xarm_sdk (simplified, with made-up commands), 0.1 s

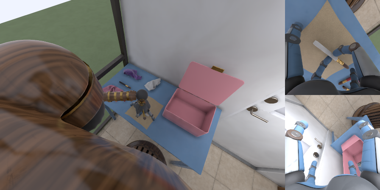R 604 -544 1288, 0 0 -100, 0 100 0, 195, tips 0 -110 179, 109 0 179, 0 109 179, -109 0 179. L 376 245 831, -1 0 -100, -100 0 1, 11, tips 0 15 162, 121 0 174, 0 -16 162, -121 0 174. Base. Head 35 58. Camera 91 38 1685, 43 31 -85, 57 -82 0
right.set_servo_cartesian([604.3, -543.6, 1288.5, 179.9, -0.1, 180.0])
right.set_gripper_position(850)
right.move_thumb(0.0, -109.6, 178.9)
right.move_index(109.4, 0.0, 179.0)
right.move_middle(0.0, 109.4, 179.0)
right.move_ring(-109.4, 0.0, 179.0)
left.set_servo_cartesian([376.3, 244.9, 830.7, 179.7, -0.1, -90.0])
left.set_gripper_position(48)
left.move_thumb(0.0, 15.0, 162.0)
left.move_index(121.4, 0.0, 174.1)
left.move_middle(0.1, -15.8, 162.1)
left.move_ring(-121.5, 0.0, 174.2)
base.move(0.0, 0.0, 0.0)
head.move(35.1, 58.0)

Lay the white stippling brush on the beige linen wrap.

right.set_servo_cartesian([604.5, -543.5, 1288.4, 180.0, -0.1, 180.0])
left.set_servo_cartesian([373.2, 241.3, 816.5, 179.8, -0.1, -90.1])
left.set_gripper_position(0)
left.move_thumb(0.0, 13.3, 160.6)
left.move_index(121.2, 0.0, 174.3)
left.move_middle(0.1, -11.7, 159.1)
left.move_ring(-121.2, 0.0, 174.4)
base.move(0.0, -0.1, 0.0)
head.move(35.0, 58.0)
